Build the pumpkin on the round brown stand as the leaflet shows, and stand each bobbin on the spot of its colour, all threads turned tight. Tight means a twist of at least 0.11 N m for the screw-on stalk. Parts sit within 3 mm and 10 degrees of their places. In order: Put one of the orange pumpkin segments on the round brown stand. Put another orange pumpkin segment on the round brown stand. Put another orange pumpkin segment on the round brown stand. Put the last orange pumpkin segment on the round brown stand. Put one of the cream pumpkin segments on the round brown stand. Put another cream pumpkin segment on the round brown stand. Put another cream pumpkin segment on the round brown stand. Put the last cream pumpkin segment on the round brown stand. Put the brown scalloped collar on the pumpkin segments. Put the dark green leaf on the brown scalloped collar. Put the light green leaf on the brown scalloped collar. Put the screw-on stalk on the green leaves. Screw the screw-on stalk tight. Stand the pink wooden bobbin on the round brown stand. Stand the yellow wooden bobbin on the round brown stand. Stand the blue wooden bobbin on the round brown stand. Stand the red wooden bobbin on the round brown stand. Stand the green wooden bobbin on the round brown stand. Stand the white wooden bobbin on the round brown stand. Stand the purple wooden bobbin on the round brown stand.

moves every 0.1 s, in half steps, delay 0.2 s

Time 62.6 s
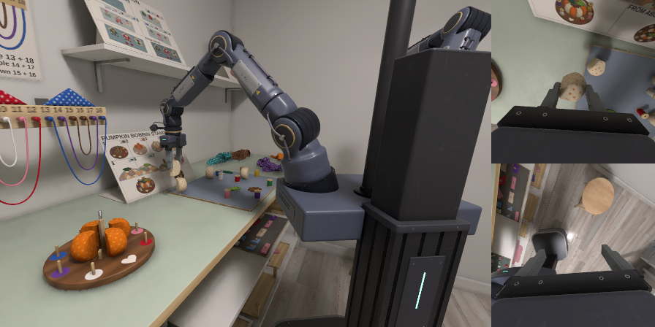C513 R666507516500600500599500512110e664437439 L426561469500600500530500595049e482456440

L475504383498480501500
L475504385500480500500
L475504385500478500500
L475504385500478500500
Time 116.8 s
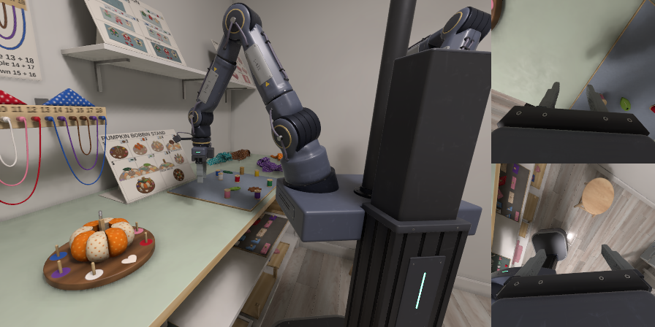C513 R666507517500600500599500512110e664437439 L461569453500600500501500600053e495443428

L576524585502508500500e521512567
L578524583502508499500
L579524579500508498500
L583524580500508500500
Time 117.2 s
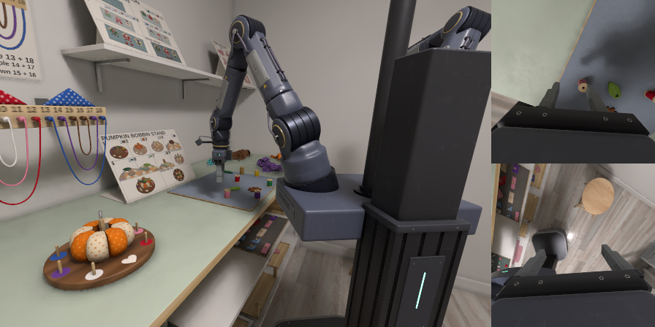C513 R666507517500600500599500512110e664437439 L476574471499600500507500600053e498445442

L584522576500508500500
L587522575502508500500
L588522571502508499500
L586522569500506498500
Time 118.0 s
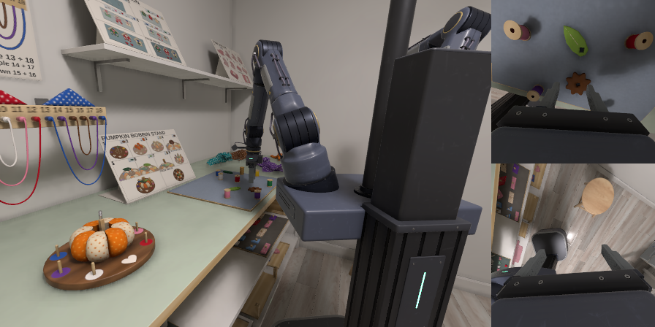C513 R666507517500600500599500512110e664437439 L509583500499600500517500599053e517453467

L500498498500502498500
hold
L499498498
hold
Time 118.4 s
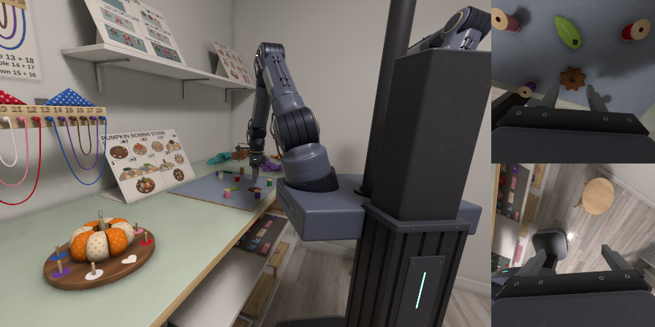C513 R666507516500600500599500512110e664437439 L512584502500600500518500598053e519455469

hold
L499500498
hold
L499500496
hold
L499498498
hold
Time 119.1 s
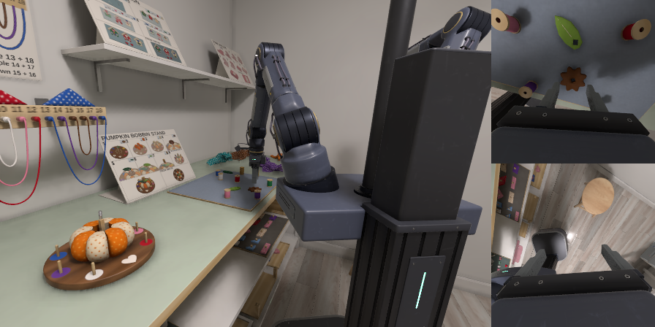C513 R666507517500600500599500512110e664437439 L511584502500600500518500598053e519455469

L499498498500500500525
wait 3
L500500500
hold
hold
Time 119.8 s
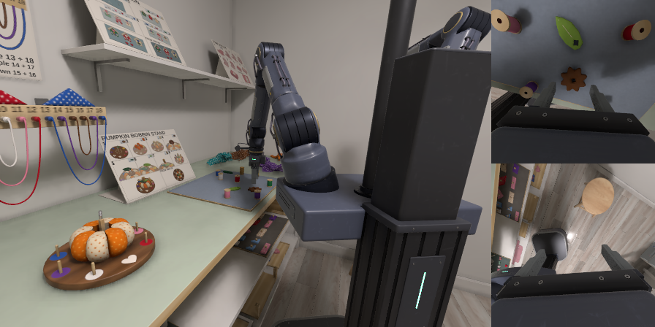C513 R666507517500600500599500512110e664437439 L511584502500600500518500598074e519454469

hold
L500512498
L501534496
L501550496
L500550498
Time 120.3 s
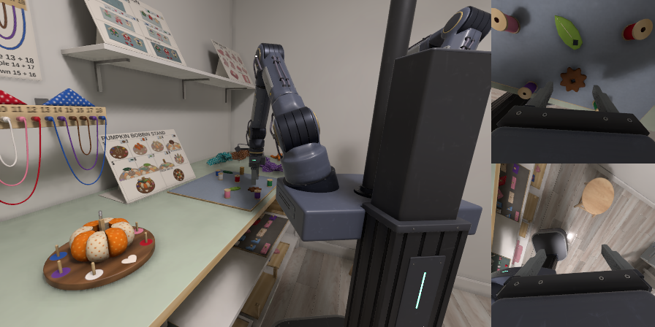C513 R666507516500600500599500512110e664437439 L511586502500600500518500598078e519455470

L500536500
L499516498502500500500
L499502498
hold
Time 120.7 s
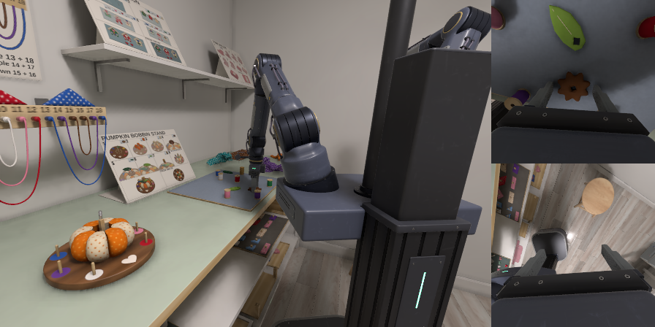C513 R666507517500600500599500512110e664437439 L511595502500600500518500598078e518462476

hold
hold
L500500498500500500460
L500500498500500500460
L500498498500500500460
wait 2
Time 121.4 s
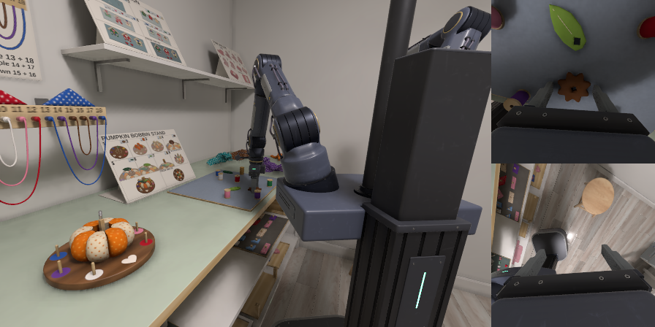C513 R666507517500600500599500512110e664437439 L511595502500600500518500598078e518462476

L499500498500500500460
L499500498500500500490
L498500500500500500490
L497496497500498500490
L482476487
L466454471
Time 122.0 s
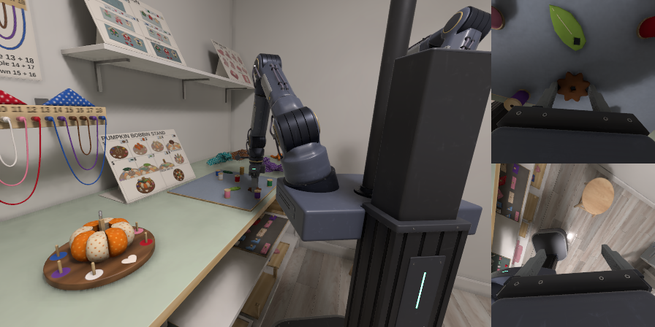C513 R666507516500600500599500512110e664437439 L511595502500600500518500598060e518462476

L444448453
L424456440500498500500
L412464431500496500500
L409470428
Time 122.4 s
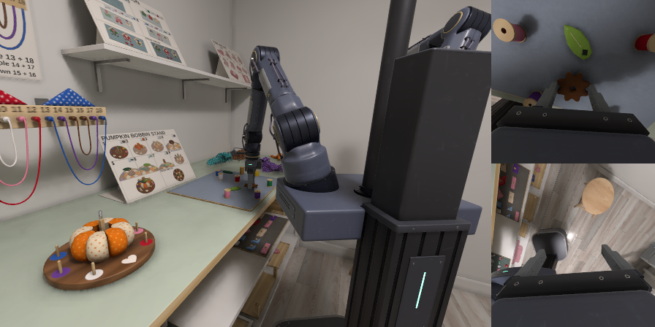C513 R666507516500600500599500512110e664437439 L505588497500600500517500599060e514456469

L411474427500498500500
L412476423500496500500
L417476420
L420476416
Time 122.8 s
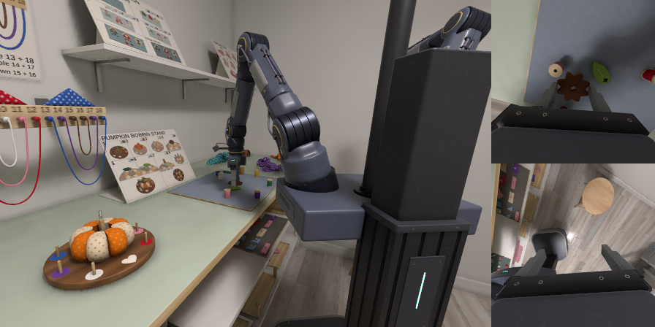C513 R666507516500600500599500512110e664437439 L487581483500600501515499599060e502451455

L423476413498498501500
L424476409498496501500
L428476408500496500500
L429476404500496500500
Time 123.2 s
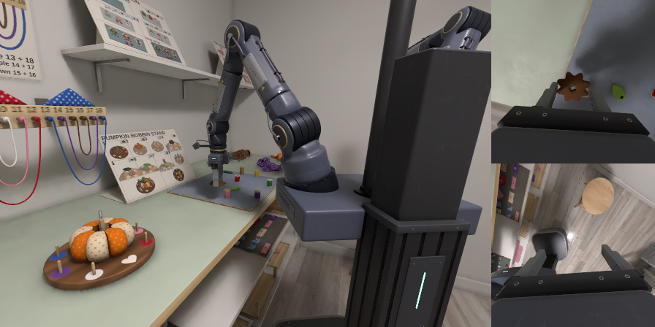C513 R666507516500600500599500512110e664437439 L470577466500600500513500599060e494447441

L433476405
L435476404500498500500
L437476404500496500500
L438476402
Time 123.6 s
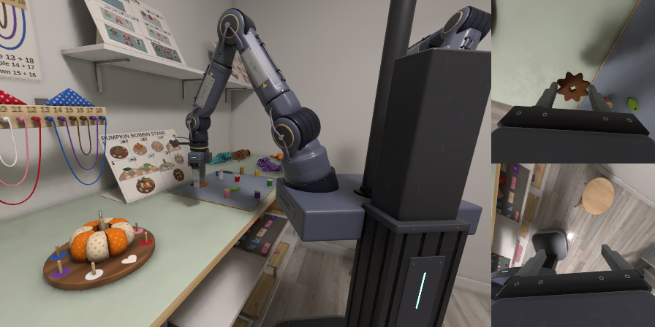C513 R666507516500600500599500512110e664437439 L455572447500600500511500599060e491446429

L439476398
L440476399500498502500
L440476399500496502500
L442476399
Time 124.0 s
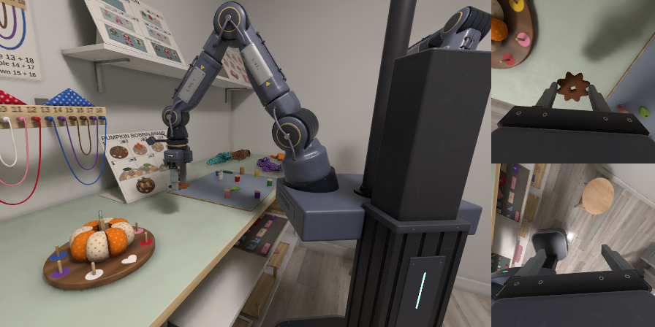C513 R666507517500600500599500512110e664437439 L442567427500600501509499600060e488446422

L444478402500498500500
L442478401500496500500
L440478399
L442482399498498500500
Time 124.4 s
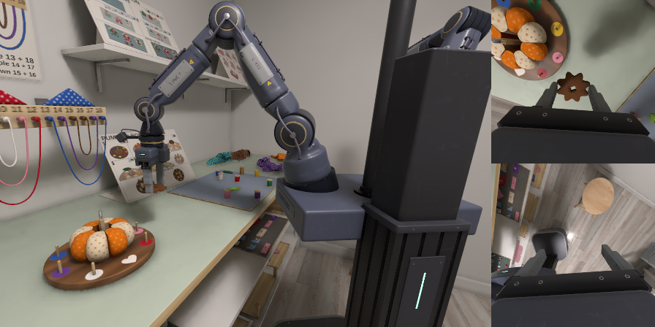C513 R666507516500600500599500512110e664437439 L430562407500600501507499600060e484448417

L442490399498498501500
L445498406500496502500
L458512426
L471524450
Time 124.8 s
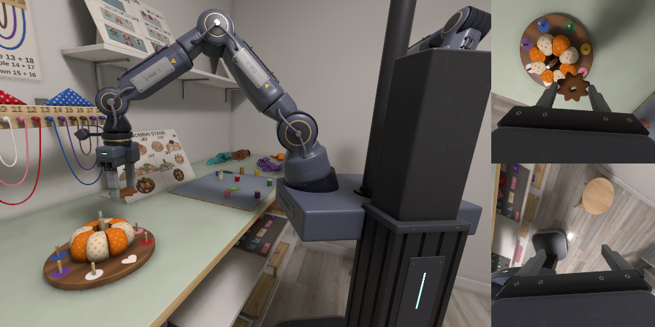C513 R666507516500600500599500512110e664437439 L418559387500600500505500600060e476455412

L486520474
hold
hold
hold
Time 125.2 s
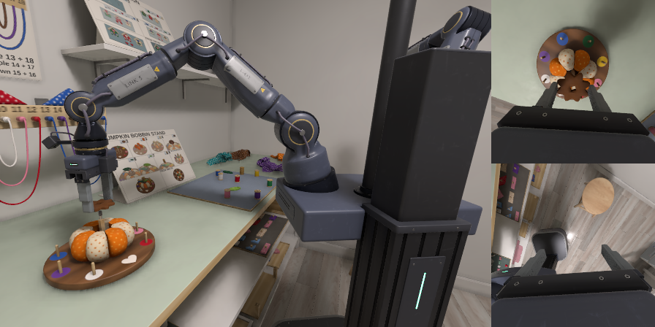C513 R666507516500600500599500512110e664437439 L411563375500600500504500600060e469463408

hold
hold
hold
L502498500
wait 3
L504510499
L504522501500498500500
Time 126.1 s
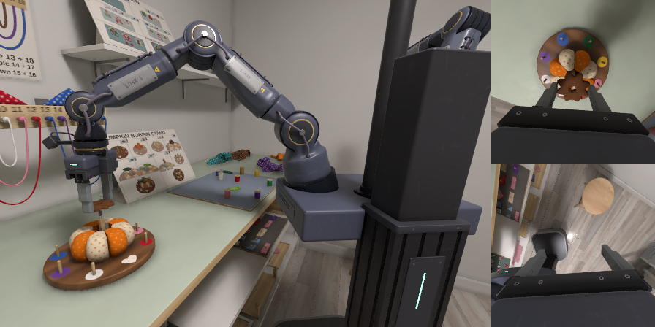C513 R666507516500600500599500512110e664437439 L411562376500600500504500600060e469463408

L504528501
L502526500
L502526499
L502526499
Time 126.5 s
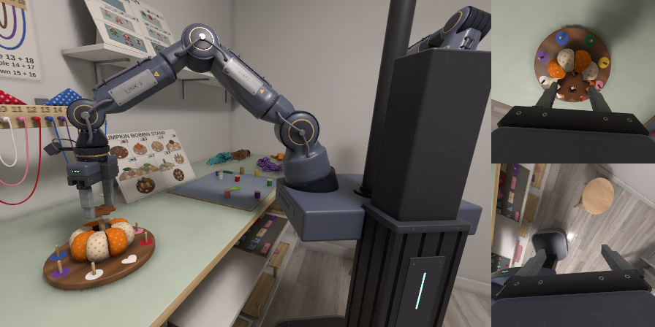C513 R666507516500600500599500512110e664437439 L411567376500600500503500600060e468464408

L502526499
L500524498
L502526500
L500522500
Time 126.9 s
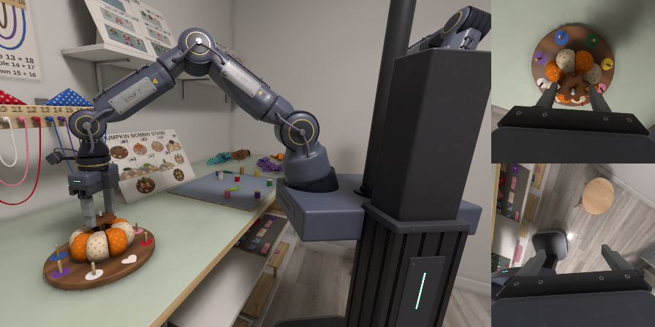C513 R666507516500600500599500512110e664437439 L411572376500600500503500600060e466467407

L502514500
hold
hold
L502500499500500500514
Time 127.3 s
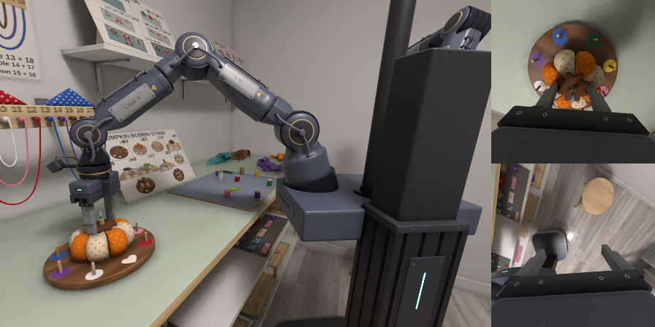C513 R666507516500600500599500512110e664437439 L411576376500600500503500600060e465470407

hold
hold
hold
hold
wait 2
